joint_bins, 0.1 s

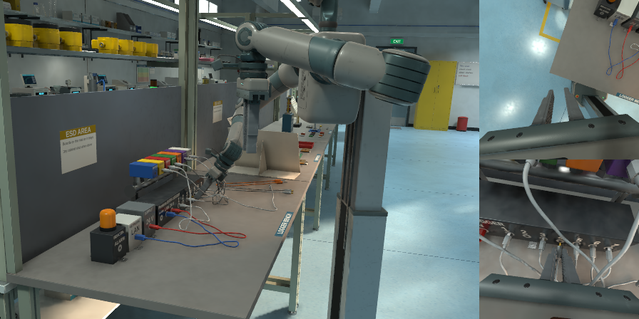R joints 48 50 -104 114 5 -72 110, 504 -308 849, 55 -17 -82, -29 -96 0, 13. L joints 129 99 -117 134 -86 103 -132, 333 497 1219, 0 0 -100, 20 -98 0, 27. Torso joints 922. Base. Camera 392 1532 1405, -3 -98 -21, -100 3 4

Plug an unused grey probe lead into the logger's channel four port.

130 127 126 125 129 130 128 0 128 128 128 128 128 128 128 53 128 128 128 128
